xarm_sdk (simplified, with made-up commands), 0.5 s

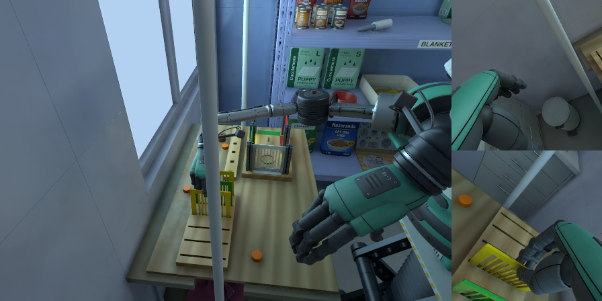R 609 -154 136, -1 7 -100, 0 100 7, 0, tips 15 39 124, 23 51 125, 6 51 125, -10 40 63, -21 39 57. L 349 200 418, 0 0 -100, -98 -18 0, 96, tips 15 12 123, 21 -106 124, 4 -106 125, -13 -107 122, -28 -104 102. Base. Camera 473 465 754, 11 -80 -59, -99 -12 -1
right.set_servo_cartesian([608.6, -154.0, 136.2, 176.1, -0.3, -180.0])
right.set_gripper_position(0)
right.move_thumb(14.9, 39.0, 123.6)
right.move_index(23.4, 50.9, 125.1)
right.move_middle(6.0, 51.0, 124.7)
right.move_ring(-9.9, 40.0, 63.2)
right.move_little(-21.0, 39.2, 57.0)
left.set_servo_cartesian([348.9, 199.5, 417.9, -179.9, 0.0, -79.4])
left.set_gripper_position(850)
left.move_thumb(15.1, 12.0, 123.1)
left.move_index(21.1, -105.7, 124.2)
left.move_middle(4.0, -106.2, 125.3)
left.move_ring(-12.5, -106.9, 121.5)
left.move_little(-28.1, -104.4, 102.2)
base.move(0.0, 0.0, 0.0)

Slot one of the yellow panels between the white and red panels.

right.set_servo_cartesian([606.0, -155.6, 180.4, 176.1, -0.3, -180.0])
right.move_thumb(24.9, 89.6, 83.8)
right.move_index(14.9, 22.4, 107.3)
right.move_middle(3.0, 24.0, 104.7)
right.move_ring(-9.8, 40.5, 58.3)
right.move_little(-20.8, 40.0, 52.9)
left.set_servo_cartesian([348.6, 199.5, 418.0, -179.9, 0.0, -79.4])
base.move(0.0, 0.1, 0.0)
